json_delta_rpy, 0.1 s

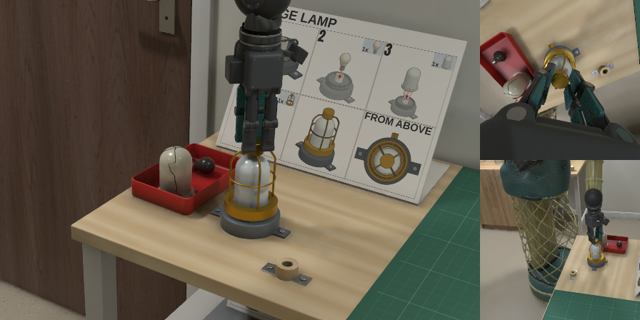R 641 -357 161, 0 0 -100, -41 -91 0, 29. Camera -117 -1219 678, 58 69 -44, 78 -63 5

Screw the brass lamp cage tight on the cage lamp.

{"arm": {"position": {"x": -0.3, "y": 0.3, "z": -0.1}, "rotation": {"roll": 0.1, "pitch": 0.0, "yaw": -4.3}, "grip": 0.16}}
